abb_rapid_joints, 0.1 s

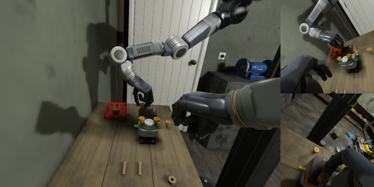R joints -9 59 -35 24 52 -109 -143, 486 -45 137, 0 0 -100, -98 21 0, 20, tips 15 29 125, 24 65 126, 7 63 126, -10 40 66, -21 39 60. L joints 86 18 -58 102 71 -97 -70, 396 246 227, 15 -27 -95, -47 82 -31, 32, tips 15 -23 124, 24 -70 126, 7 -70 125, -10 -40 66, -21 -39 60. Torso joints 784. Base. Camera 534 518 430, -6 -92 -39, -100 4 6
T_ROB_R: MoveAbsJ [-9.5,59.0,-35.4,23.6,51.7,-109.1,-143.4], vmax, fine, tool0;
T_ROB_R: g_MoveTo 20.5;
T_ROB_R: Set_thumb [15.4,28.8,124.5];
T_ROB_R: Set_index [23.6,65.2,125.9];
T_ROB_R: Set_middle [6.6,63.3,125.7];
T_ROB_R: Set_ring [-9.7,40.4,66.2];
T_ROB_R: Set_little [-21.2,39.0,59.6];
T_ROB_L: MoveAbsJ [86.5,18.1,-57.8,101.5,71.5,-97.0,-69.9], vmax, fine, tool0;
T_ROB_L: g_MoveTo 31.6;
T_ROB_L: Set_thumb [15.4,-23.4,124.2];
T_ROB_L: Set_index [23.9,-69.8,125.5];
T_ROB_L: Set_middle [6.5,-70.2,125.2];
T_ROB_L: Set_ring [-9.9,-40.4,66.0];
T_ROB_L: Set_little [-21.4,-38.8,59.6];
Set_torso [784.5];
Set_base [0.0,0.0,0.0];

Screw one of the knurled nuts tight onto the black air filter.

T_ROB_R: MoveAbsJ [-5.3,54.6,-31.4,31.1,52.7,-107.2,-130.5], vmax, fine, tool0;
T_ROB_R: g_MoveTo 3.9;
T_ROB_R: Set_thumb [16.3,40.7,120.5];
T_ROB_R: Set_index [22.6,57.4,123.4];
T_ROB_R: Set_middle [6.1,58.4,123.1];
T_ROB_R: Set_ring [-9.7,40.4,63.2];
T_ROB_R: Set_little [-20.7,39.0,57.1];
T_ROB_L: MoveAbsJ [86.4,18.1,-57.8,101.5,71.4,-97.0,-69.9], vmax, fine, tool0;
T_ROB_L: g_MoveTo 31.9;
T_ROB_L: Set_thumb [15.5,-23.1,124.1];
T_ROB_L: Set_index [24.3,-69.9,125.4];
T_ROB_L: Set_middle [6.6,-70.5,125.1];
T_ROB_L: Set_ring [-9.9,-40.6,65.3];
T_ROB_L: Set_little [-20.7,-38.9,59.1];
Set_base [0.0,-0.2,0.0];
